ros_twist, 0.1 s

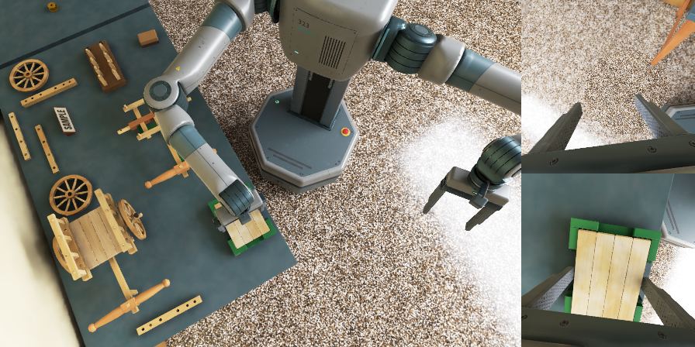R 654 2 42, 0 0 -100, -83 56 0, 128. L 430 520 219, 28 11 -95, 2 -99 -11, 100. Base. Camera 812 152 1136, -28 -14 -95, -45 89 0

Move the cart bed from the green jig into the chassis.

right_twist: {linear: {x: 0.000, y: 0.003, z: 0.003}, angular: {x: -0.02, y: 0.02, z: 0.00}}
right_gripper: {position: 0.109}
left_twist: {linear: {x: 0.000, y: 0.000, z: 0.000}, angular: {x: 0.00, y: 0.00, z: 0.00}}
left_gripper: {position: 0.100}
cmd_vel: {linear: {x: 0.000, y: 0.000}, angular: {z: 0.00}}
